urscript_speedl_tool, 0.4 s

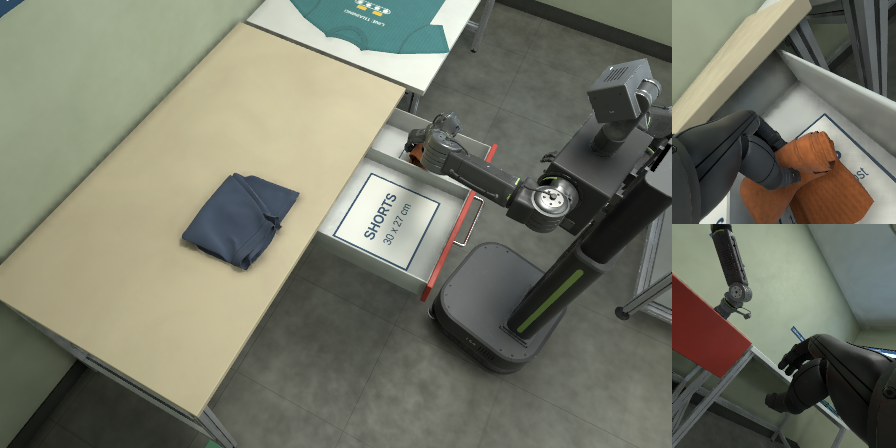R 799 1392 1098, -61 58 54, -43 -82 39, 34, tips 13 16 105, 18 63 105, 3 63 105, -10 63 102, -23 65 92. L 358 1426 1189, 5 100 -3, 89 -5 -46, 12, tips 10 -17 105, 17 -42 105, 4 -41 107, -11 -41 103, -23 -59 91. Base. Camera 2158, 4 86 52, 100 -5 0

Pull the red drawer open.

speedl(in_tool([0.000, 0.000, 0.000, 0.00, 0.00, 0.00]), a=5) # right
rq_move(149) # right
set_thumb([0.000, 0.000, 0.000]) # right
set_index([0.000, 0.000, 0.000]) # right
set_middle([0.000, 0.000, 0.000]) # right
set_ring([0.000, 0.000, 0.000]) # right
set_little([0.000, 0.000, 0.000]) # right
speedl(in_tool([-0.001, -0.013, 0.024, 0.33, -0.01, -0.02]), a=5) # left
rq_move(255) # left
set_thumb([0.000, 0.000, 0.000]) # left
set_index([0.000, 0.000, 0.000]) # left
set_middle([0.000, 0.000, 0.000]) # left
set_ring([0.000, 0.000, 0.000]) # left
set_little([0.000, 0.000, 0.000]) # left
set_base([0.000, 0.000, 0.000])
